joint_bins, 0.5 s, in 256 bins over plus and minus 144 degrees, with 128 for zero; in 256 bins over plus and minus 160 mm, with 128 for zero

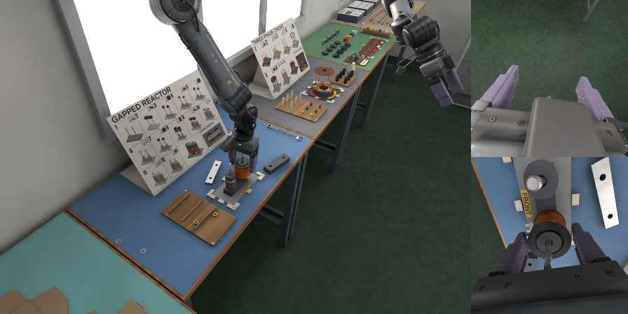R joints -15 70 -55 98 -20 -28 -15, 126 -432 75, 0 -1 -100, -98 -22 0, 68. L joints 34 15 -69 94 19 -75 51, 563 0 334, 71 0 -71, 0 -100 0, 94. Torso joints 703. Base. Camera 647 -1016 799, -52 54 -66, 73 68 -1

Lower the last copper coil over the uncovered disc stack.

126 133 126 138 131 124 121 186 128 128 128 128 128 128 128 255 128 128 128 128
